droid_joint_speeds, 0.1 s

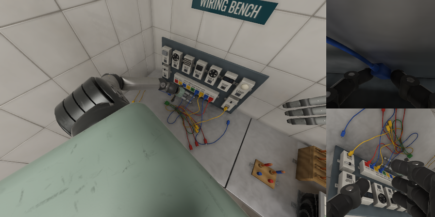R joints 131 41 -108 110 -58 36 22, 503 -73 1298, 5 44 -89, -87 46 18, 27, tips 0 -23 145, 23 21 146, 0 21 146, -23 21 146. L joints 18 58 -43 90 -18 -28 -13, 621 407 868, 69 -1 -73, -2 100 -3, 20, tips 0 22 145, 23 -103 129, 0 -16 147, -23 -99 132. Torso joints 858. Base. Camera 99 55 1571, 35 42 -84, 77 -64 0

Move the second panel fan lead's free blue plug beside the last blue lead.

[0.00, 0.00, 0.00, 0.01, 0.00, 0.00, 0.00, 0.79, 0.000, 0.000, 0.000, 0.000, 0.000, 0.000, 0.000, 0.000, 0.000, 0.000, 0.000, 0.000, -0.04, 0.05, 0.01, 0.08, 0.00, -0.02, 0.03, 0.99, 0.000, 0.000, 0.000, 0.000, 0.000, 0.000, 0.000, 0.016, 0.000, 0.000, 0.000, 0.000, 0.000, 0.000, 0.000, 0.00]
